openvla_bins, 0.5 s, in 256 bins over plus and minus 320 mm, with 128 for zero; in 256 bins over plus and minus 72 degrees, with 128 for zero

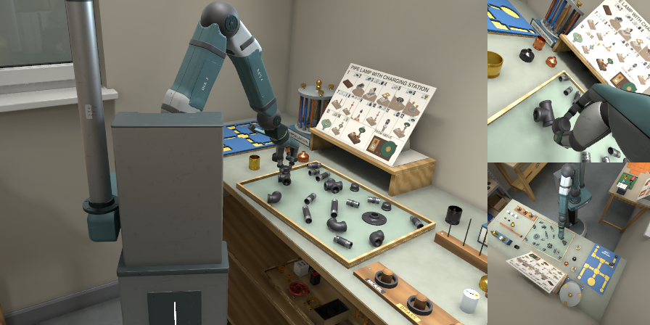R 147 17 1560, -4 90 42, 77 -24 59, 14, tips 15 25 124, 15 65 125, 7 44 64. Base. Camera 743, 3 -91 -41

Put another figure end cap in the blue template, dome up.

94 114 156 131 108 122 0 128 128 128 128 128 128 128 128 128 128 128 128
